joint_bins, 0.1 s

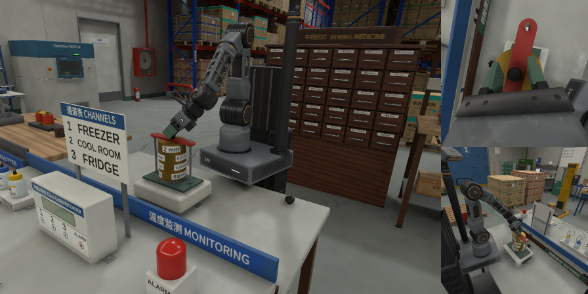R joints -16 -7 144 -64 48 -61, 376 -42 275, 38 -58 -72, -83 -55 0, 46. Torso joints 513. Base. Camera 956 799 546, -68 -67 -31, -71 70 3

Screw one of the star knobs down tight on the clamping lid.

128 126 127 130 129 125 125 128 128 128 128
